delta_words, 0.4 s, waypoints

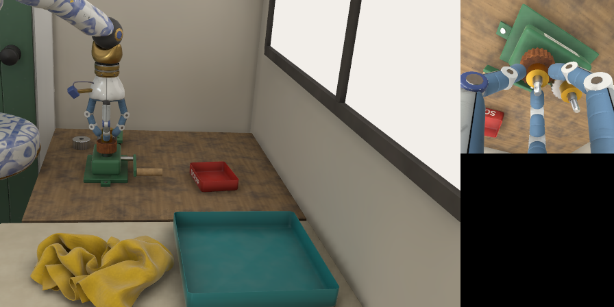R -275 470 1337, 0 100 0, -18 0 98, 31, tips 0 -23 147, 20 12 147, -20 11 147. Base. Camera 586, 3 35 94, 100 -8 0

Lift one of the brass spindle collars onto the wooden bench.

R down 7 tipaway 0 close 21t500506500i495497500m506497500 B500500500
